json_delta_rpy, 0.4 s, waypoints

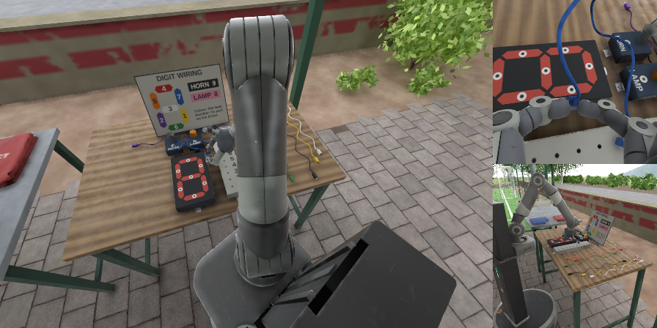R 519 -115 908, 42 56 -71, 82 -57 4, 7, tips 0 -18 158, 30 126 155, 0 13 159, -30 122 160. Base. Head -41 53. Camera -3 108 1559, 46 -39 -80, -65 -76 0

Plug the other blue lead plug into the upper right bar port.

{"arm": {"position": {"x": -0.2, "y": -0.3, "z": 0.0}, "grip": 0.00, "thumb": {"thumb_x": 0.0, "thumb_y": 22.8, "thumb_z": -16.3}, "index": {"index_x": 0.0, "index_y": -0.6, "index_z": 0.5}, "middle": {"middle_x": 0.0, "middle_y": -35.5, "middle_z": -27.9}, "ring": {"ring_x": 0.0, "ring_y": 4.2, "ring_z": -4.0}}, "base": {"forward": 0.1, "left": 0.0, "turn_left": 0.0}}
